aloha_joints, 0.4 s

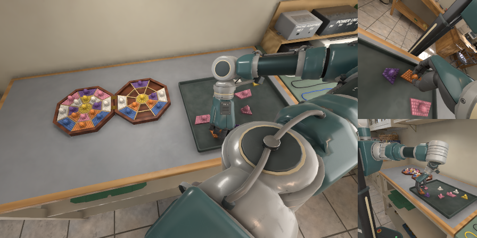R joints 73 108 -98 125 113 -85 -123, 180 -360 833, 1 0 -100, -69 72 -1, 9, tips 15 35 124, 24 61 125, 6 57 125, -10 40 63, -21 39 57. Torso joints 636. Base. Head -46 57. Camera 99 -56 1344, 38 -39 -84, -72 -69 0
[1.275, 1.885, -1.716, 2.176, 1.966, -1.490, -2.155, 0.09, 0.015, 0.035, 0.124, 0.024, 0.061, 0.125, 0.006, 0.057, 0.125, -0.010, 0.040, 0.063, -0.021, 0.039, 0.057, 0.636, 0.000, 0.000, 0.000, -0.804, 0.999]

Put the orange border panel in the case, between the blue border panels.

[1.294, 1.918, -1.645, 2.202, 2.008, -1.564, -2.129, 0.00, 0.016, 0.047, 0.120, 0.023, 0.053, 0.123, 0.006, 0.052, 0.123, -0.010, 0.040, 0.058, -0.021, 0.040, 0.053, 0.636, 0.000, 0.000, 0.000, -0.803, 0.998]
